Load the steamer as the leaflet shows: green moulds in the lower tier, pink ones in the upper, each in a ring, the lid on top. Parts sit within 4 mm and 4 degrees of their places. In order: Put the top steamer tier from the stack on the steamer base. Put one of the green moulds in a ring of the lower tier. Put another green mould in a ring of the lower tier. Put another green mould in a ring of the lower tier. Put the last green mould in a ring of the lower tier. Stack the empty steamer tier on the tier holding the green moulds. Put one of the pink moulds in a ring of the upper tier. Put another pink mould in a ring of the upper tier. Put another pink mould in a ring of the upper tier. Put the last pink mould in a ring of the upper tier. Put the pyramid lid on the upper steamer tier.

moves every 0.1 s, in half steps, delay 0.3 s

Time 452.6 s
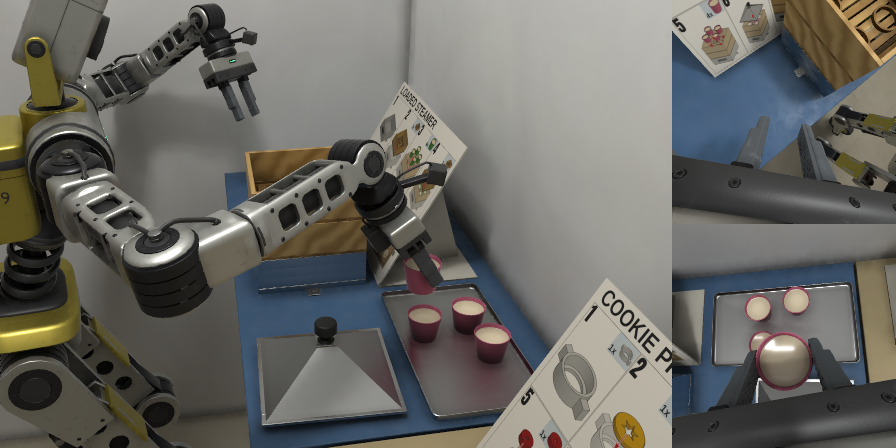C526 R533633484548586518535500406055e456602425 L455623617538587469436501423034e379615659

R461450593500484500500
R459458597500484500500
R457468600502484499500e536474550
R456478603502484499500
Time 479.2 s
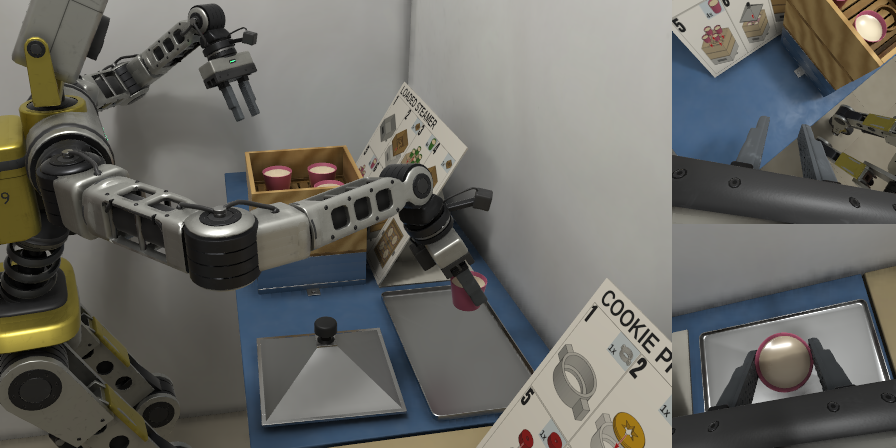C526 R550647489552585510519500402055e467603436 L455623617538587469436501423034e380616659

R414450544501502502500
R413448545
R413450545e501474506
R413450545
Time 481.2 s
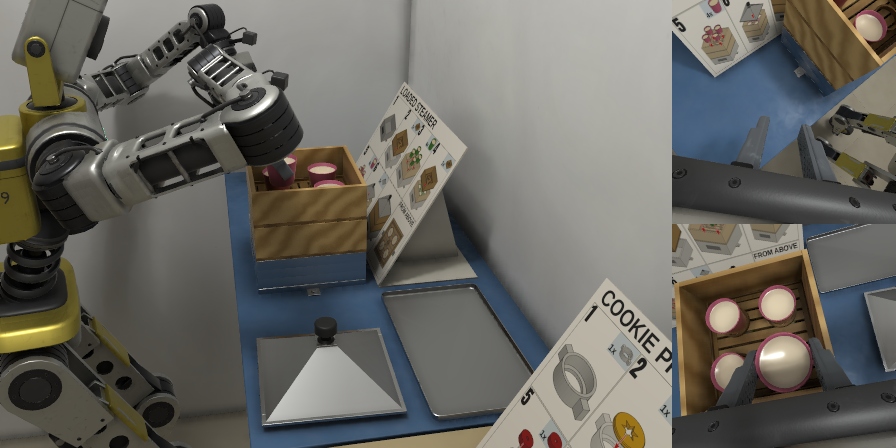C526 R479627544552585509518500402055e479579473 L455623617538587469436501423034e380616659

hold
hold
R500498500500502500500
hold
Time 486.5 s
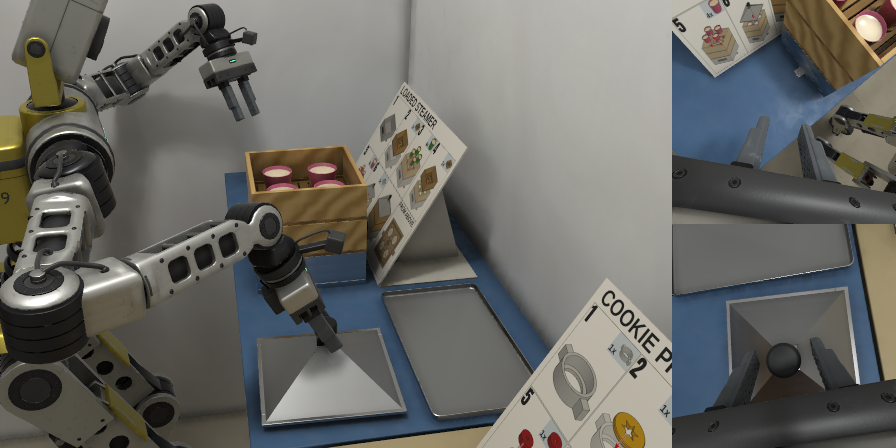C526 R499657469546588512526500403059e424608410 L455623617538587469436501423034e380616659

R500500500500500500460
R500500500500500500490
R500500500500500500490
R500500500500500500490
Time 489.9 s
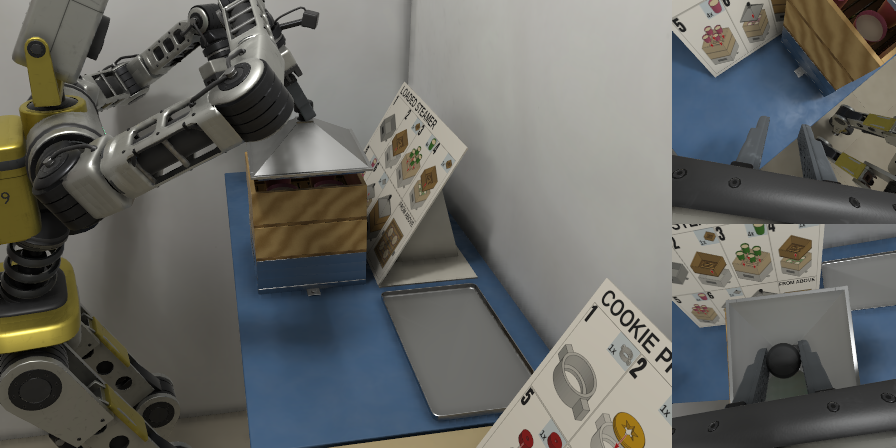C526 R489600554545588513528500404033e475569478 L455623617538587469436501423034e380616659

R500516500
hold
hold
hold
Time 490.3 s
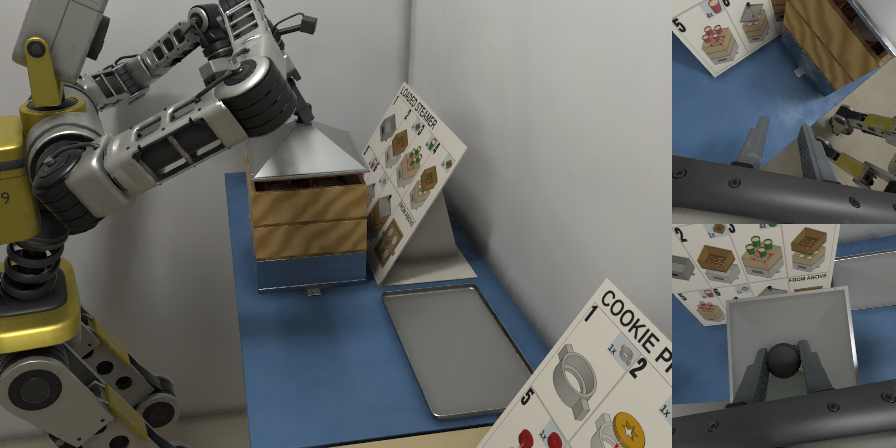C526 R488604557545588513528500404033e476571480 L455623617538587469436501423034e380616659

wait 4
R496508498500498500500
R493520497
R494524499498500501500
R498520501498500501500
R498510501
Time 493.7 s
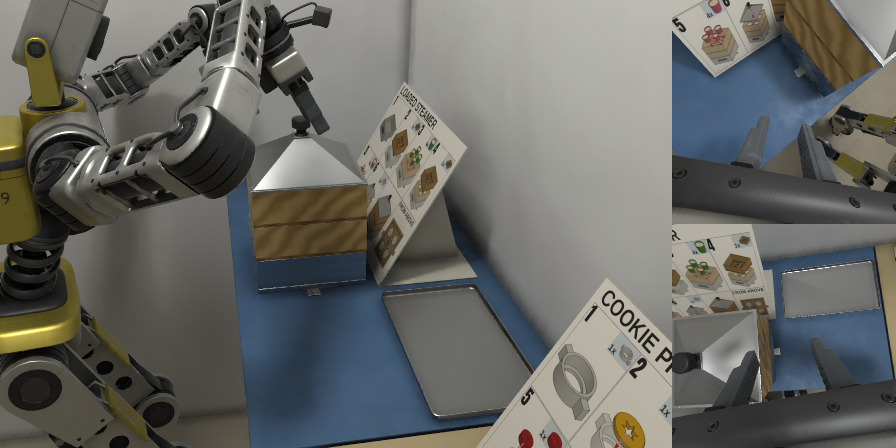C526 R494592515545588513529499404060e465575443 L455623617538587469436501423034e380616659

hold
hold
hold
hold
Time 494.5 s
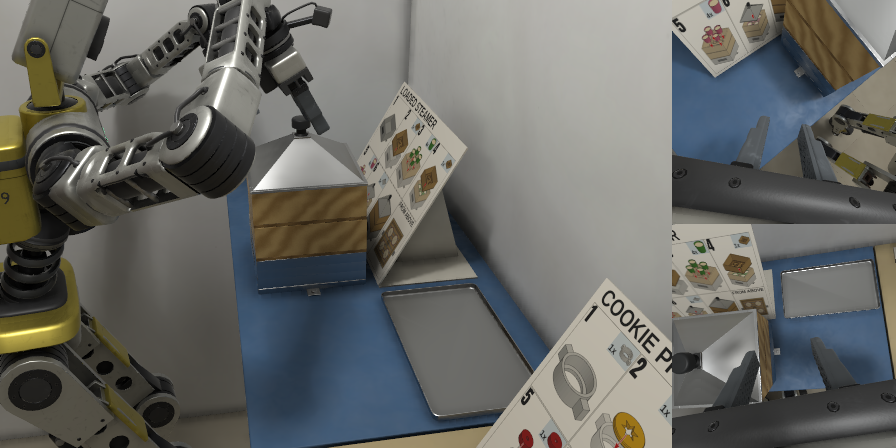C526 R494592515545588513529499404060e465575443 L455623617538587469436501423034e380616659

done
